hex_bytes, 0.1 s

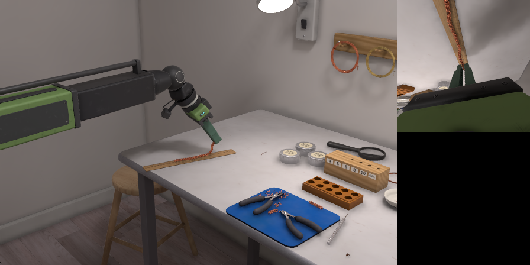R 45 556 1408, 50 84 22, -42 1 91, 8. Camera 616, -1 36 93, 100 2 0

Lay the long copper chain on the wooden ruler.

7F87FE85D7FE8B57FFEDC
